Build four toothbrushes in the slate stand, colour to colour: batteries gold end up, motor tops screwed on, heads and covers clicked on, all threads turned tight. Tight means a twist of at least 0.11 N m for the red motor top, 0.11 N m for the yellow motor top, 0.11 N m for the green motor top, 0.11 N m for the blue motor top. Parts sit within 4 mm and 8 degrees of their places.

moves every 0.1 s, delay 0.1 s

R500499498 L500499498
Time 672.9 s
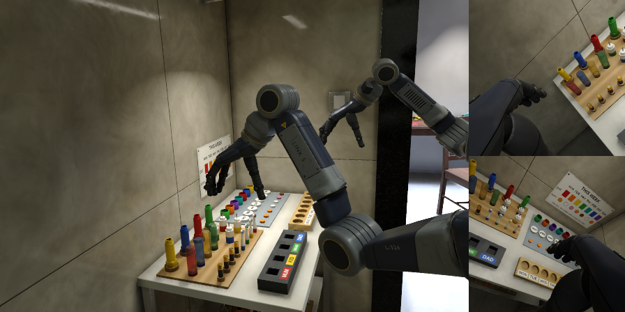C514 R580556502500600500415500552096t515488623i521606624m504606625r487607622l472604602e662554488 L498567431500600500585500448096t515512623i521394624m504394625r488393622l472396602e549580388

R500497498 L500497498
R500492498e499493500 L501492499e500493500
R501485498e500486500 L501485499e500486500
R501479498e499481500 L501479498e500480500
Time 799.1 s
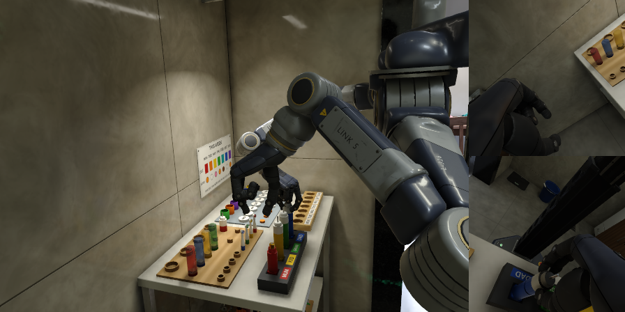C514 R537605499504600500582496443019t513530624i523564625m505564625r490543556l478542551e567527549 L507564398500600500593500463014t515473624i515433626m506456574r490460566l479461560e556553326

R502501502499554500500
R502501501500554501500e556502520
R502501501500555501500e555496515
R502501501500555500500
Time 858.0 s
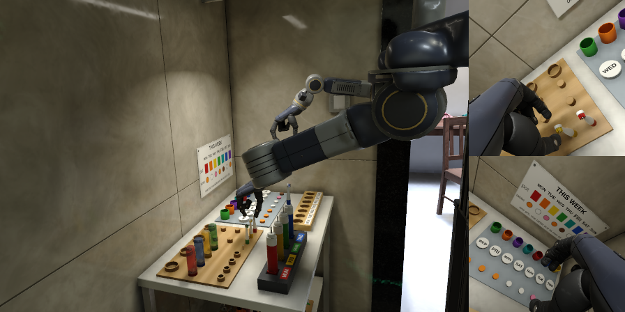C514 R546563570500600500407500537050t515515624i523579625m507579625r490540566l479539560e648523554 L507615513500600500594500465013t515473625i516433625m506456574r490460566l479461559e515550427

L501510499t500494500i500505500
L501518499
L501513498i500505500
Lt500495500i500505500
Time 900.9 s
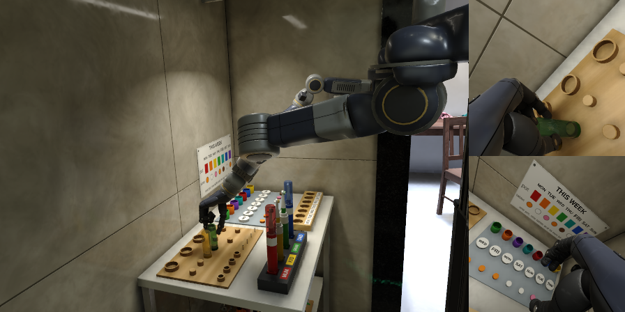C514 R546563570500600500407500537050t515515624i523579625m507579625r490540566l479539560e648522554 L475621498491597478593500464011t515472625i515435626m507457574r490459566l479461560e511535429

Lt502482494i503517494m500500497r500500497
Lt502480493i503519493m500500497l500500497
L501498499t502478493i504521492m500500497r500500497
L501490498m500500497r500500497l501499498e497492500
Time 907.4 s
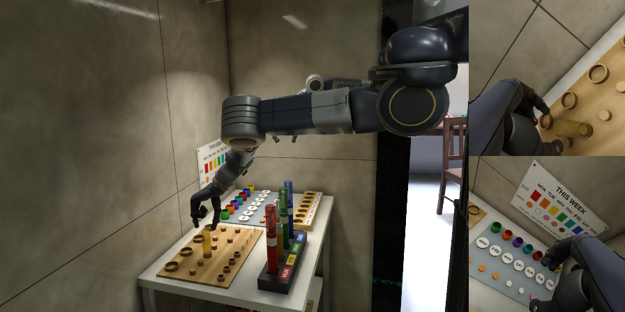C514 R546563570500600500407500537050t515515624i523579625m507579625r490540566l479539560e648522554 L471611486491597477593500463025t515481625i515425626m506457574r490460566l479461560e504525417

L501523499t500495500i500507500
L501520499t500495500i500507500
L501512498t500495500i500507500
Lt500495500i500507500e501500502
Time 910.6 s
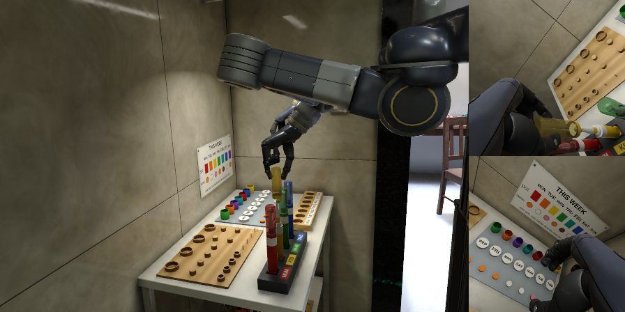C514 R546563570500600500407500537050t515515624i523579625m507579625r490540566l479539560e648522554 L524569467491597476593500463011t515472624i515437626m506455563r489457556l478458551e505496413

L501532499e499517509
L501534499e500518510
L500529498e499516506
L501522499e500513506
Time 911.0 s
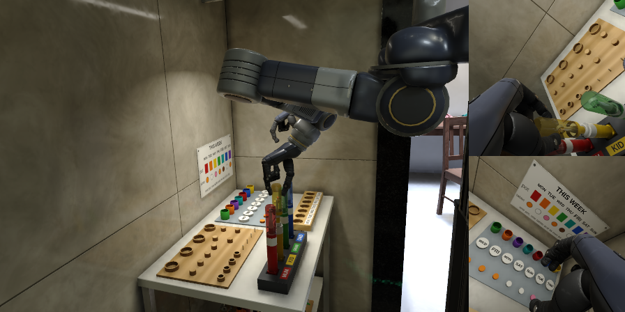C514 R546563570500600500407500537050t515515624i523579625m507579625r490540566l479539560e648522554 L524584467491597475593499463011t515472624i515437626m506455563r489457556l478458551e505505417

L501516499e499510503
L501514498e500509503
L501514498e500508503
L501516497
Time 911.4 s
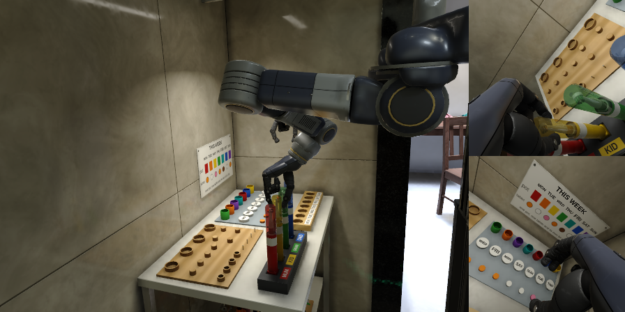C514 R546563570500600500407500537050t515515624i523579625m507579625r490540566l479539560e648522554 L524590468491597476593500463010t514472624i515438625m506455563r489457556l478458551e505508419

L501514496
hold
L500513495
hold
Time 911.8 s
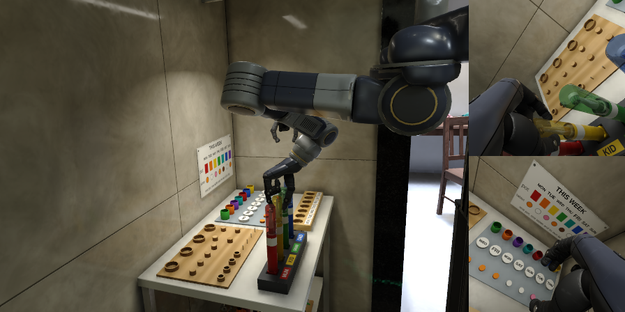C514 R546563570500600500407500537050t515515624i523579625m507579625r490540566l479539560e648522554 L524591468490597477593501464011t514473624i515439625m506454561r489457556l478458551e505509419

L501513495
L501511495t502486496i502512496m500500501
L501504495t500497499i500503499
L501499495499501498500t500501500i500499500
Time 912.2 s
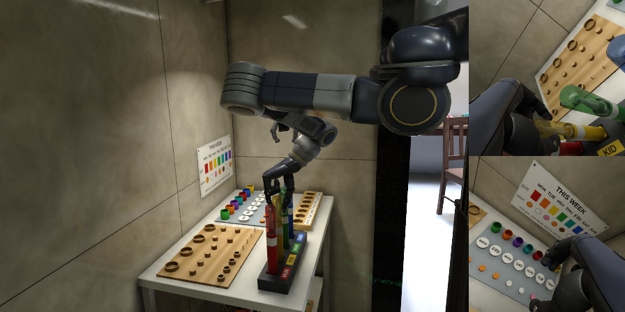C514 R546563570500600500407500537050t515515624i523579625m507579625r490540566l479539560e648522554 L524591468490597476593501464012t514474624i516439625m506454561r489457556l478458551e505509419

L501498496500500499500t500502500i500498500
L501495497t500503500i500497500
L502487497t500505500i500494500m500500501r500501501l500500501
L501477493501500500500t501512500i500485500m500501505r500502504l500502504e498484490
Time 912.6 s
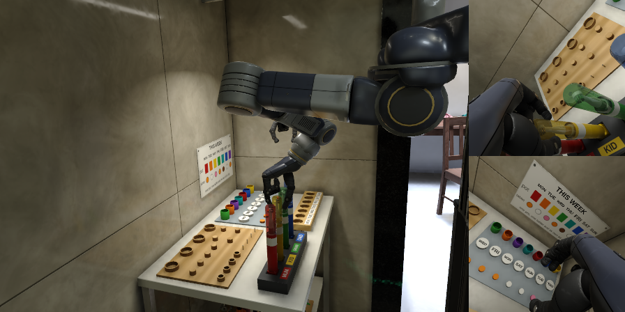C514 R546563570500600500407500537050t515515624i523579625m507579625r490540566l479539560e648522554 L524588467491597476593499464018t514477624i515434625m506454562r490457556l478458551e504508418

L499468484504500498500t501514500i500482500m500500507r500501503l500501503e495475474
L496462474507500497500t501510500m500502508r500501506l501502505
L495459466508500497500m500501507l501500503
L496459462509500496500r500500504l500499503
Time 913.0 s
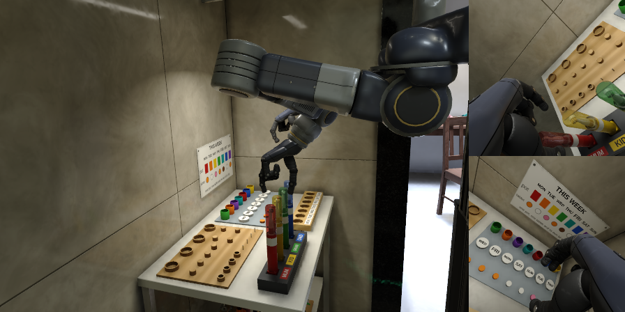C514 R546563570500600500407500537050t515515624i523579625m507579625r490540566l479539560e648522554 L523572458494599485593500463039t515490624i515417625m506456571r490459562l478460556e502496400

L497462462509500496500m500500503r500500502l500500502
L497467465508500497500r500500502e503505431
L497477472506500497500e502524443
L497487480504500497500l501500501e503526460
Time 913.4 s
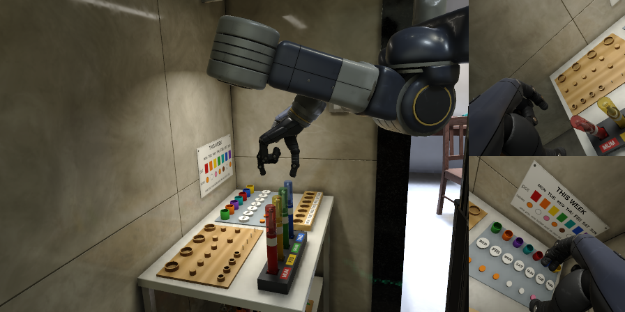C514 R546563570500600500407500537050t515515624i523579625m507579625r490540566l479539560e648522554 L523558443499600498593500463039t515491624i515416625m506456574r490459565l478460558e504498370

L498494490502500499500r500501501l501500501e502515481
hold
Ll500501501
hold
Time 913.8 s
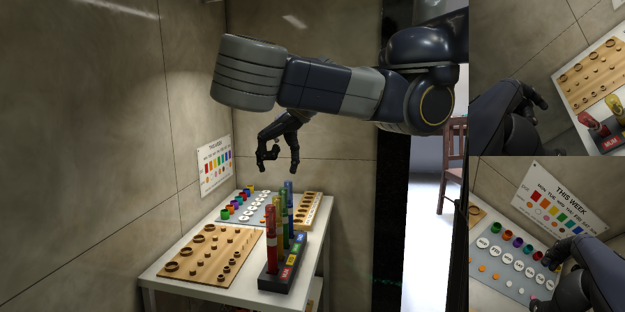C514 R546563570500600500407500537050t515515624i523579625m507579625r490540566l479539560e648523554 L522556441500600500593500463039t515491624i515416625m506456574r490460566l479460559e505501365

hold
hold
hold
L501500499
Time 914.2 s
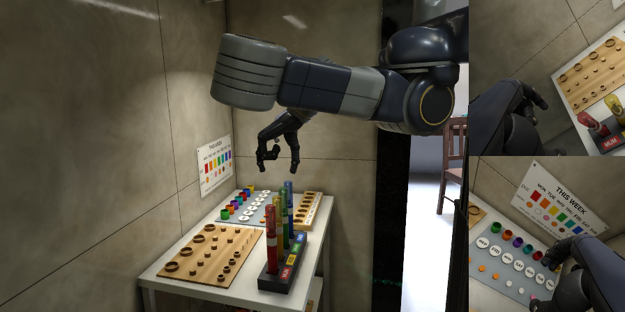C514 R546563570500600500407500537050t515515624i523579625m507579625r490540566l479539560e648522554 L522556441500600500593500463039t515491624i515416625m506456574r490460566l478461560e505501365

hold
hold
hold
hold
hold
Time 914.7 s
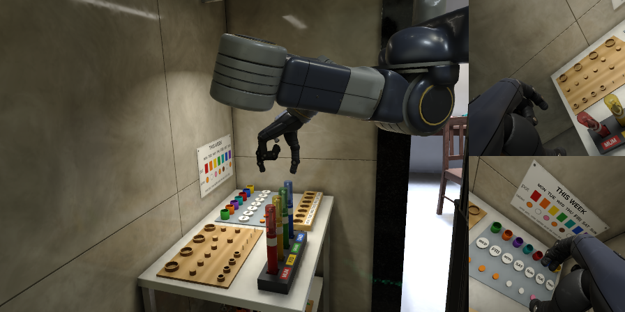C514 R546563570500600500407500537050t515515624i523579625m507579625r490540566l479539560e648522554 L522556441500600500593500463039t515491624i515416625m506456574r490460566l478461560e505501366

hold
hold
hold
hold
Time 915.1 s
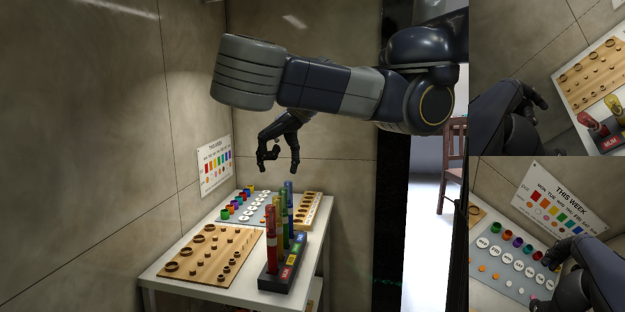C514 R546563570500600500407500537050t515515624i523579625m507579625r490540566l479539560e648522554 L522556441500600500593500463039t515491624i515416625m506456574r490460566l478461560e505501366

done
